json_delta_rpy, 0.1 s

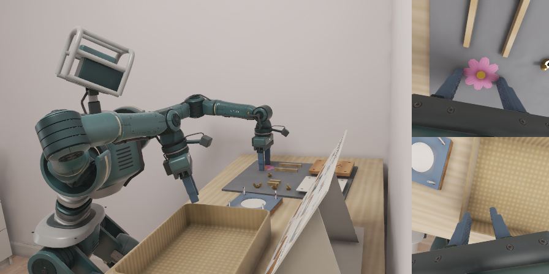R 363 -199 117, 25 4 -97, 17 -98 0, 36. L 548 343 20, -2 0 -100, -32 -95 1, 66. Base. Camera 563 -1142 493, -16 96 -22, 99 14 -9

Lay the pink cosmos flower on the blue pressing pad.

{"left": {"position": {"x": 0.0, "y": 0.0, "z": 1.1}, "grip": 0.59}}
